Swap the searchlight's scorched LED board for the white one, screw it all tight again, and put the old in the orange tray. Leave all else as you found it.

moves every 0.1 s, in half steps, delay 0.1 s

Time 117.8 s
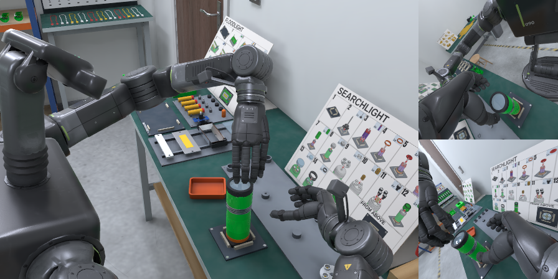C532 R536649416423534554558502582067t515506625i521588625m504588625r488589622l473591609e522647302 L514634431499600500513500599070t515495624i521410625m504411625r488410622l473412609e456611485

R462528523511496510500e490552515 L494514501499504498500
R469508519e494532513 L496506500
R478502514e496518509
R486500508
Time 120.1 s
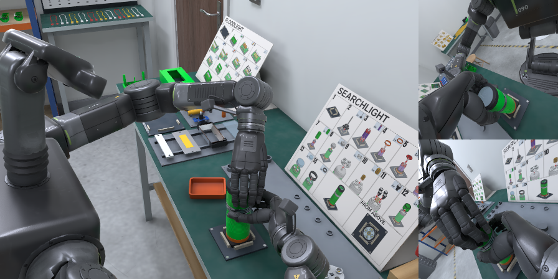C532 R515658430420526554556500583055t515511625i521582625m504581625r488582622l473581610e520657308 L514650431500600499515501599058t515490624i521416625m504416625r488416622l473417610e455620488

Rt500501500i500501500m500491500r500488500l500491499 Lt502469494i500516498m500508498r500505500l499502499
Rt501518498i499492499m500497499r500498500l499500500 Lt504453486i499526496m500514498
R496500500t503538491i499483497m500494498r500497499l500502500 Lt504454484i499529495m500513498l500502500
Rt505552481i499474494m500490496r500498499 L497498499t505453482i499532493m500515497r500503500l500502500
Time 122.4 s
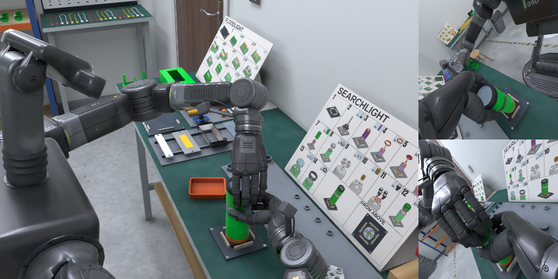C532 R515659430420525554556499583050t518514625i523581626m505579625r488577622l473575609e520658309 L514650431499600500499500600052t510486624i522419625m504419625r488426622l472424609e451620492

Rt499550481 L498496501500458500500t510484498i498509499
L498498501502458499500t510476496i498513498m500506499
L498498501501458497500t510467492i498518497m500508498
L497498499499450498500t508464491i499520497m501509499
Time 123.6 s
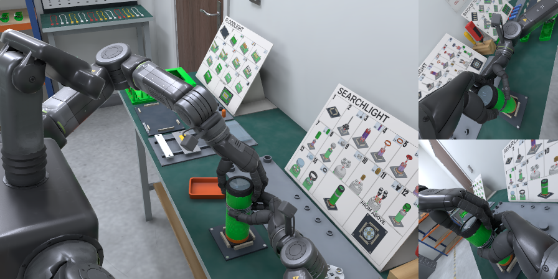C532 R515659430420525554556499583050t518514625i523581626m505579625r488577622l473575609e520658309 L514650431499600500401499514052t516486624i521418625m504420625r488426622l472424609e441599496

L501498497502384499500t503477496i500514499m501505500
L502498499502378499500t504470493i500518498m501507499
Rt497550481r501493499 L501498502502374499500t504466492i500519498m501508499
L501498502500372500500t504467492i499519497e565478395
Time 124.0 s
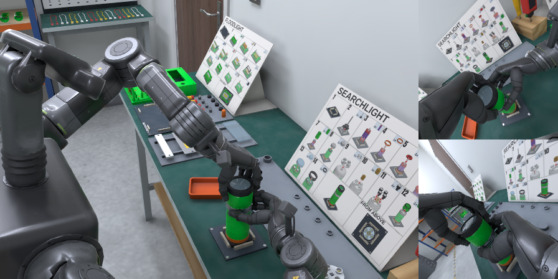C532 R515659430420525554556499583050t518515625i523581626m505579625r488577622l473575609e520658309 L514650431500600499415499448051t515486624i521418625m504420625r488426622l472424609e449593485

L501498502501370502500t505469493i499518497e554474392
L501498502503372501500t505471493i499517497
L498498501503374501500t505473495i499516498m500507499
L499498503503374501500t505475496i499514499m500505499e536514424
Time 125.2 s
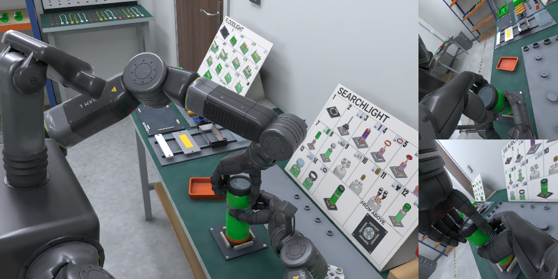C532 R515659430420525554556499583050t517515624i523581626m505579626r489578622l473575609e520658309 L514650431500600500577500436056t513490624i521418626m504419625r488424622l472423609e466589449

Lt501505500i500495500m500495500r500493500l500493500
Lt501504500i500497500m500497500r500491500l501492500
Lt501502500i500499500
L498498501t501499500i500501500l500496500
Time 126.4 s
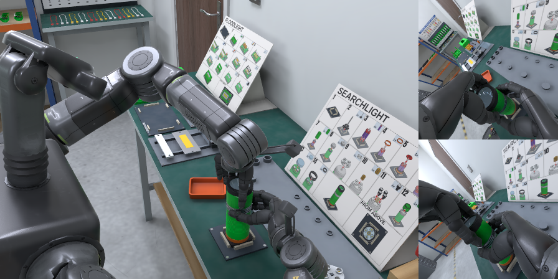C532 R515659430420525554556499583050t517515624i523581626m505579626r489578622l473575609e520658309 L514650431499600500484500401063t515492624i521414626m503415625r488414622l472413609e460590468

Rt495549480m500483495 L498498501500618500500e448500583
L498498501500618500500
L497498499499618498500
L498502501500616500500e440540586
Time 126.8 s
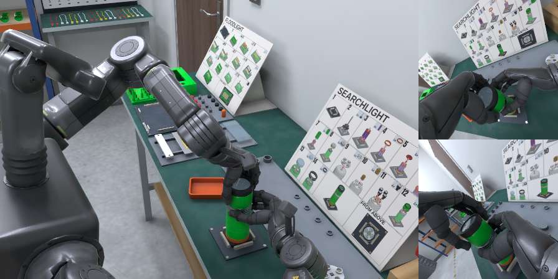C532 R515659430420525554556499583050t517514624i523581626m505579625r489578622l473575609e520658309 L514650431500600500416500445063t515492624i521414626m503415625r488414622l472413609e448593486

L498500501500614500500
L499498503498606501500
Rt504550481i498471493m499484496r499493499 L499498503498598501500
L501500502498594501500
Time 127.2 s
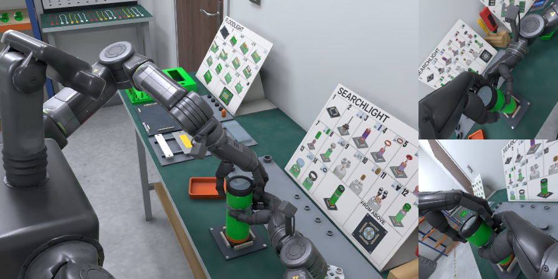C532 R515659430420525554556500583050t517514624i523581625m505579625r489578622l473575609e520658308 L514650431500600501402499520063t515492624i521414626m503415625r488414622l472413609e440602498

L500500500498596501500
L500500500497596499500e523588503
L500498500498602501500e545610482
L498502501500610500500t500499500m501502500r500502500l500502500
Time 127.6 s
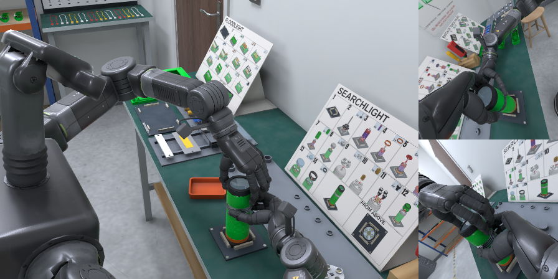C532 R515659430420525554556499583050t519514624i523581625m504579625r488577622l473575609e520659309 L514650431500600500435500576063t515492624i521414626m503415625r488414622l472413609e443619499

Rt500550481i498470493m500484496 L497500499500616500500t500495500i500504500m501505500r500505500l500505500
L497500499500616500500
L499498498500582500500i500504500m500505500r500505500l500504500
L499498498500538500500t500501500i501500500m499500500r500504500l500503500
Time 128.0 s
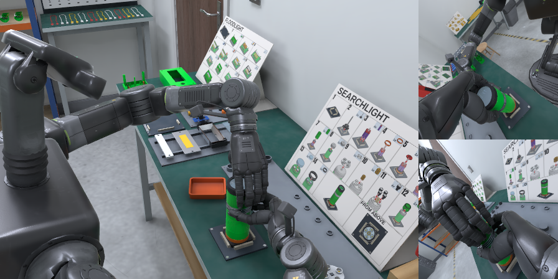C532 R515659430420525554556499583050t519514624i523581626m505579625r488577622l473575609e520658308 L514650431500600500499500600056t515489625i521417626m504418625r488418622l473417609e453625490

Lt500485498i500507499m500503499r500504500l500503500
Lt501465492i500517497m500508498
Rt499550481r501493499 Lt504450483i499526495m501513497
Lt504452483i499526495m501514497
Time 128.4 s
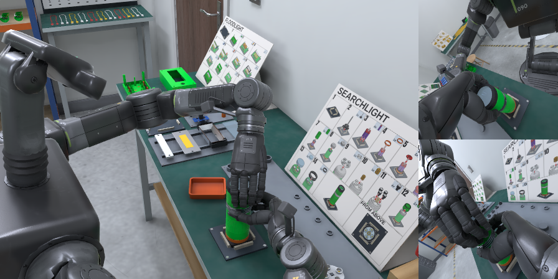C532 R515659430420525554556499583050t519514624i523581626m505579625r488577622l473575609e520658308 L514650431500600500515500599052t516486624i521418625m504419625r488423622l472421609e456625487

L497498499500496500500i499528494m501516496r500503500l500503500
L497498499501460502500t503458486i499525495m501515497
L499498498503414501500t502465491i499521497m501513498l500503500
Rt498550480r500494499 L498498501502388499500t501473494i499517498m500510499e435488563
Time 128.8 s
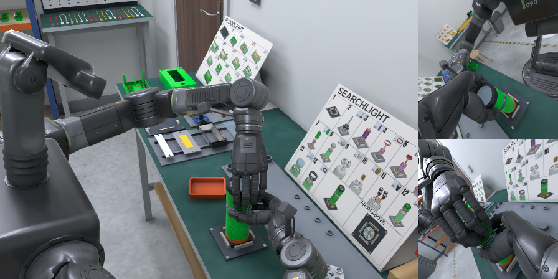C532 R515659430420525554556499583050t519514624i523581626m505579625r489577622l473575609e520658308 L514650431499600501488499599051t515485624i522418625m504419625r488425622l472423609e452625492

L498498501499386498500t500481497i499512499m500508499
L500498500499392498500t500487498i498509499m500506499
L500498500499396498500t500491499i498507499m501505499
L500498500499396498500t500491499
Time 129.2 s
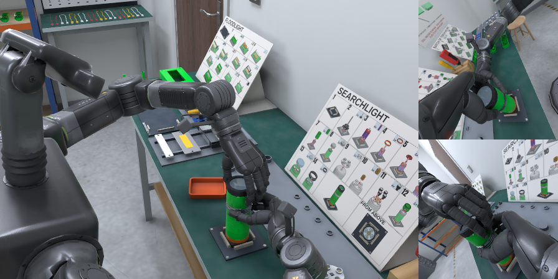C532 R515659430420525554556499583050t518514624i523581626m505579625r488577622l473575609e520658308 L514650431500600501423499563053t515487624i521418625m504420625r488426622l472424609e442619500

L498498501498396501500t501485498i499509499m501506499
L498498501498392501500t502473495i499514499m500509499
L498498501500384500500t503461490i499521497m500512498
L498498501500378500500t504459488i499523496m500513497
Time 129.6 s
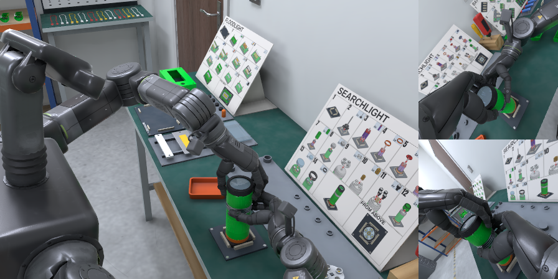C532 R515659430420525554556499583050t518515624i523581626m505579625r488577622l473575609e520658309 L514650431499600500400499493052t515486624i521419625m504420625r488426622l472424609e446610495

L500498500500376500500t503461489r500501500e567460422
Rt497550481 L501498502500374500500t503464490i499521496e558426406
Re500502500 L498500501501372502500t503468492i499518497m501511498e542388388
L498498504503372501500t503474495i499515498m501509498e530388376
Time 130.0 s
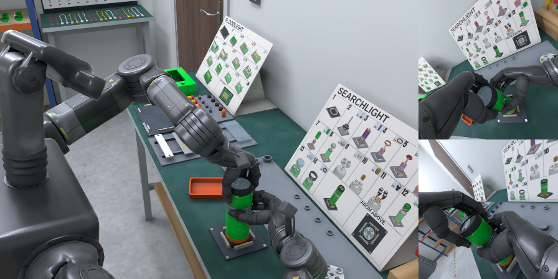C532 R515659430420525554556499583050t518515624i523581626m505579625r488577622l473575609e520658309 L514650431500600499441499420051t514486624i522419625m503420625r488426622l472424609e457596478

L498498504500374500500t502480497i499511499m501507499
L499498505500374500500t502485498i499509499m501506499
L499500505499374503500t501487498i499507499m501505499e540520427
L498500504499374503500e525496422
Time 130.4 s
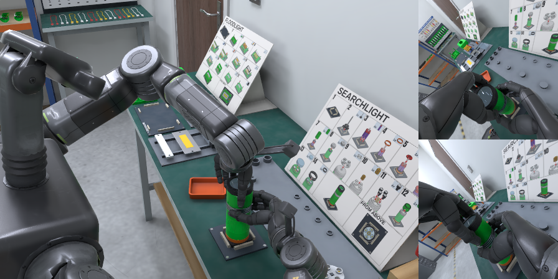C532 R515659430420525554556499583050t518515624i523581626m505579626r488578621l473575609e520658309 L514650431500600500523500403053t514488624i521420625m504421625r488426622l472424609e464591460

L497498499500388500500t502478497i499510499m500506499e513484429
L497498499500414500500t503473496i499512499m500507499e508490448
L497498499498448501500t502488499i499505500m500503500
Rt496549481r501493499 L497498502t500501500i500500499m501500500
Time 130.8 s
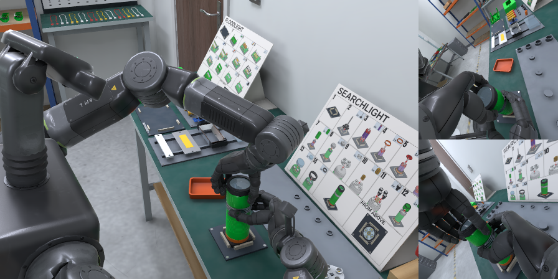C532 R515659430420525554556499583050t518515624i523581626m505579626r488578621l473575609e520658309 L514650431500600501573500432052t514487624i521420625m504421625r488426622l472424609e466589450

L497498502497494499500t500502500i500499500m501499500r500499500l500499500
Lt501502500i500498500m500498500r500498500l500498500
Lt501502500i500497500m500497500r500496500l500496500
Lt501503500i500496500m500496500r500495500l500495500
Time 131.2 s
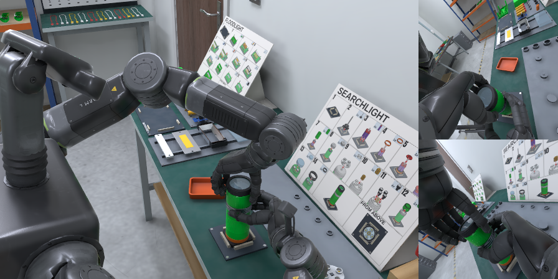C532 R515659430420525554556499583050t517515624i523581626m505579626r489578621l473575609e520658309 L514650431501600500577500436058t514491624i521417625m504418625r488425622l472422609e466589450

Lt500503500i500497500
Lt500501500r500494500l500494500
Lt501500500m500499500r500493500l501496500
Lt501499500r500494500
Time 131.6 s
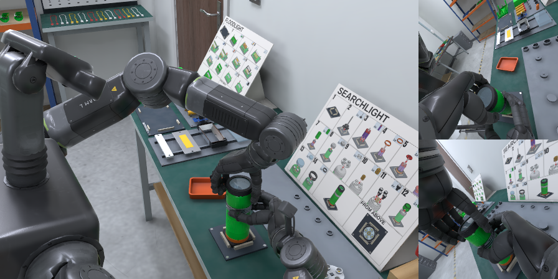C532 R515659430420525554556499583050t517515624i523581626m505579626r489578621l473575609e520658309 L514650431501600500577499436063t514493624i521415625m504416625r488419622l472416609e466589450

Lt501499500l500497500
L498498501500502500500e500496493
L498498501501534502500t500499500e497498507
L498498501501578502500e494508536
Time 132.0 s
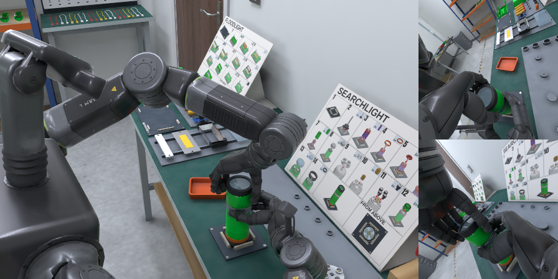C532 R515659430420525554556499583050t517515624i523581626m505579626r489578621l473575609e520658309 L514650431500600500572500430063t515493624i521415625m504415625r488415622l472412609e466589450

L498500501500608500500e491516562
L499498503499618498500e484514573
L498498501499620498500
L498496501500618500500
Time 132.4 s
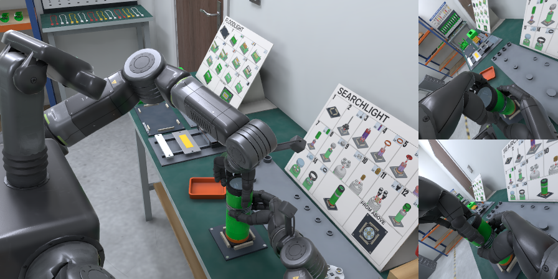C532 R515659430420525554556499583050t517515624i523581626m505579626r489578621l473575609e520658309 L514650431500600499511499401062t515492624i521415625m504415625r488415622l472412609e464591460

L498498501500620500500
L500498500500618500500e448494581
L498500501500618500500
L497498499500618500500
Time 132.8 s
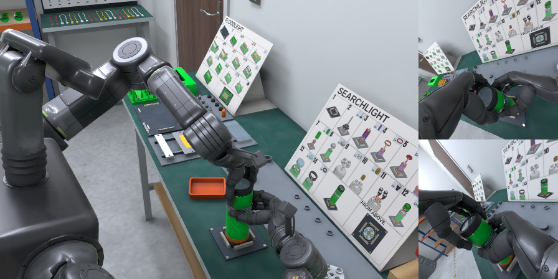C532 R515659430420525554556499583050t517515624i523581626m505579626r489578621l473575609e520658309 L514650431499600500427500432062t515492624i521415625m504415625r488415622l472412609e452590480

L498498501500618500500e441538587
Rt495549480m500483495r500494499 L498500501500616500500
L498500501498608501500
L499500503497600499500
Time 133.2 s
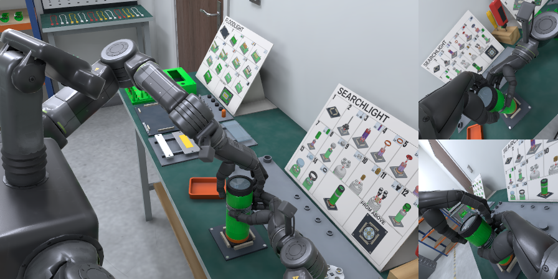C532 R515659430420525554556499583050t517515624i523581626m505579625r489578621l473575609e520658308 L514650431499600501400499506062t515492624i521415625m504415625r488415622l472412609e442599495

L501498502497596499500
L501500502498594501500
L500500500498594501500e516576507
L500500500498600501500e539604488
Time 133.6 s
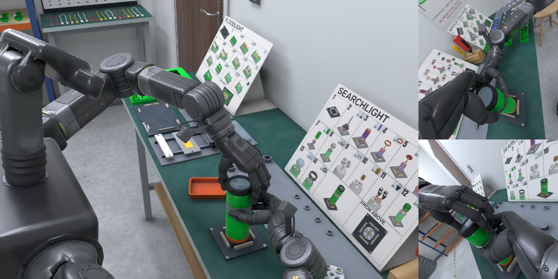C532 R515659430420525554556500583050t517515624i523581626m505579625r489578621l473575609e520658308 L514649431500600501420499560062t515492624i521415625m504415625r488415622l472412609e439607500

L498500501500608500500e556602466
Rt504550481m499484496r499494499 L498500501500614500500t500494500i500506500m500505500r500505500l500504500
L497500499500616500500
L499498498500596500500m500505500r500505500l500504500
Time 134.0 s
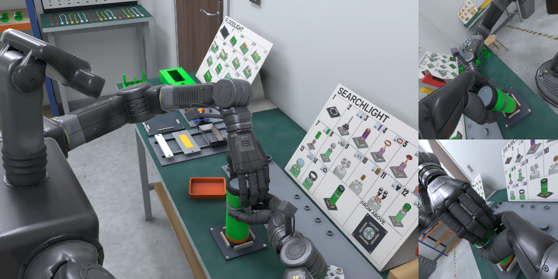C532 R515659430420525554556500583050t518515624i523581626m505579625r488578621l473575609e520658308 L514650431500600500482500598057t515490624i521417625m504417625r488417622l472415610e449624494

L499498498501552502500t500499500i500501500m499500500r500505500l500504500
L498498501501516502500t501480498i500509499m500504499l500505500
Rt500550481r500494499 L497498502t502461490i499519497m500509497r500503500
Lt504449482i499527494m501514496
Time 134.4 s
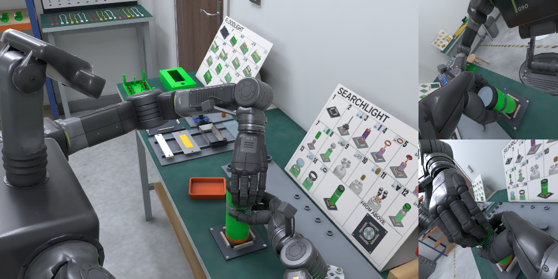C532 R515659430420525554556499583050t519514624i523581626m505579625r488577621l473575609e520658308 L514650431500600500515500599052t515486624i521418625m504420625r488423622l472421609e457625486

L497498499502492499500t504452482i499528494
L497498499502452499500t504453483i499529494m501516497r500503500l500503500
L497498499502406499500t504459486i499525495m500514497e443492560
L498498501499386498500t503466491i499521497m500511498
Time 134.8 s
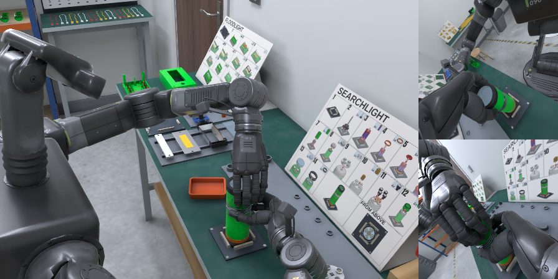C532 R515659430420525554556499583050t519514624i523581626m505579625r488577621l473575609e520658308 L514650431500600501484499599051t515485624i521418625m504420625r488425622l472423609e451625492

L498498501499386498500t502475495i499516498m500509499
L500498500499394498500t501484497i500512499m500506499
Rt499550481r501494499 L499498498500396500500t501489499i500509500m500505500e474454518
L499498498498398501500t501492499i500507500m500504500
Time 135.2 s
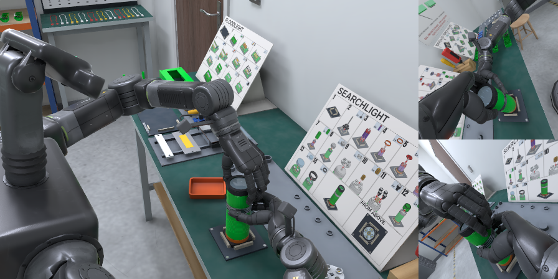C532 R515659430420525554556499583050t519514624i523581626m505579625r488577621l473575609e520658308 L514650431500600501421499561052t514487624i522418625m504420625r488426622l472424609e442618500

L500498500498394501500t501491499m500504499e510464489
L498500501500390500500t502483498i499510499m500505499
L498500501500384500500t503472495i499515498m500508498
L498498501500378500500t504462490i499520496m501510497
